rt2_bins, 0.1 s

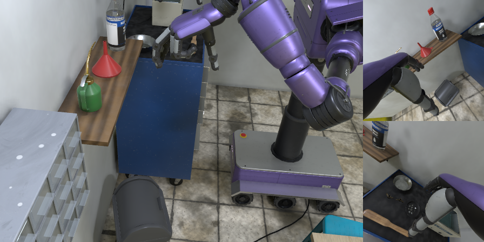R 761 -75 1185, 0 0 -100, 100 0 0, 168, tips 26 -18 216, 37 182 218, 7 183 219, -22 184 213, -49 181 180. L 684 607 1207, -1 1 -100, -100 0 1, 168, tips 26 19 216, 41 -182 218, 11 -183 219, -18 -70 121, -37 -65 120. Camera 663 1756 1858, 2 -78 -63, -100 -7 6

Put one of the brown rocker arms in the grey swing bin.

0 128 128 128 128 128 128 0 128 128 128 128 128 128 128 128 128 128 128 128 128 128 128 128 128 128 128 128 128 0 128 128 128 129 129 128 128 128 128 128 128 128 128 128 126
